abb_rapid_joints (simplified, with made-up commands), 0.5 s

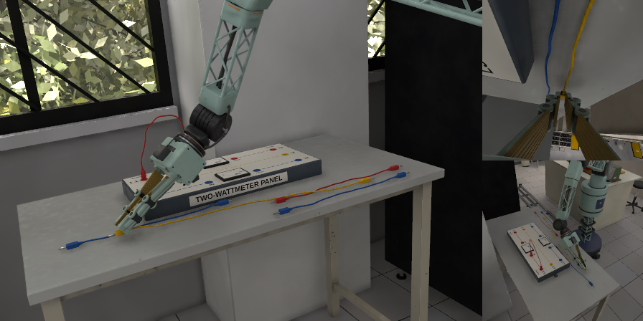R joints 61 64 90 90 48 33, 706 -715 44, 79 10 -60, -13 99 -1, 11. Torso joints 221. Camera 895 408 521, -40 -87 -30, -89 44 -9
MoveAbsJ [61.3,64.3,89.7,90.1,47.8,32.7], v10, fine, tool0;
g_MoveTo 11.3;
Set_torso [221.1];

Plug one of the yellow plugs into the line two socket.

MoveAbsJ [59.4,58.1,83.8,59.9,38.6,55.2], v300, fine, tool0;
g_MoveTo 0.0;
